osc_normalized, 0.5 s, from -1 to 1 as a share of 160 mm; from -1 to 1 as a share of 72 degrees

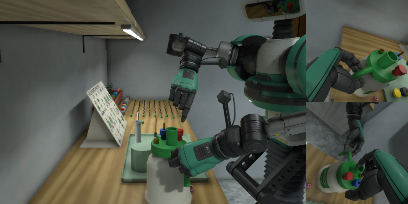R 387 75 270, 18 -7 -98, 31 95 -1, 44, tips 15 4 125, 15 83 125, 6 44 74, -10 40 66, -21 39 60. L 415 193 180, -6 -82 -57, -98 -5 17, 21, tips 15 -29 124, 24 -65 125, 6 -65 125, -10 -41 66, -22 -40 59. Base. Camera 622 859 474, -17 -96 -20, -98 17 1

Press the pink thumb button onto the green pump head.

[-0.345, 0.114, -0.649, -0.086, -0.245, -0.041, 0.55, 0.001, 0.113, -0.001, 0.000, -0.060, 0.001, 0.000, 0.000, 0.000, 0.000, 0.000, 0.000, 0.000, 0.000, 0.000, 0.000, 0.000, 0.000, 0.000, 0.000, 0.000, 0.56, 0.000, 0.000, 0.000, 0.000, 0.000, 0.000, 0.000, 0.000, 0.000, 0.000, 0.000, 0.000, 0.000, 0.000, 0.000, 0.000, 0.000, 0.000]
